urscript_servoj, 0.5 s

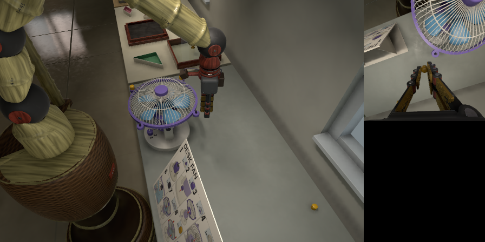R joints -15 12 29 90 2 49 11, 575 150 1040, -2 2 -100, -5 100 2, 17. Torso joints 269. Base. Camera 569 -473 1684, -9 66 -75, 99 9 -5
servoj([-0.2558, 0.2075, 0.5021, 1.5787, 0.0294, 0.8612, 0.1844])
rq_move(222)
set_torso([0.269])
set_base([0.000, 0.000, 0.0000])

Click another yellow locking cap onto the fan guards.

servoj([-0.3125, 0.1509, 0.4803, 1.6194, 0.0747, 0.9184, 1.0106])
rq_move(242)
set_base([0.000, 0.000, 0.0001])
